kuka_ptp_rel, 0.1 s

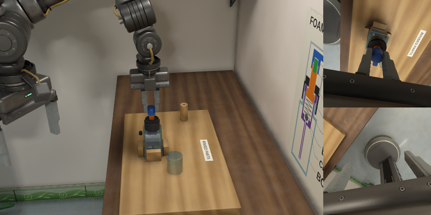R joints 149 25 -123 136 -49 34 -137, 357 -181 344, 0 0 -100, -42 -91 0, 110. L joints 116 30 -124 106 -65 15 -96, 521 248 193, 1 0 -100, 98 19 1, 22. Torso joints 704. Base. Camera 682 -754 738, -11 87 -47, 99 11 -3

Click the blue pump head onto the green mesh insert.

R: PTP_REL {A1 0.16, A2 0.12, A3 0.09, A4 0.26, A5 0.04, A6 -0.01, A7 0.20}
L: PTP_REL {A1 0.48, A2 0.15, A3 0.34, A4 0.28, A5 -0.22, A6 0.55, A7 0.21}
L: GRIP(35.8)
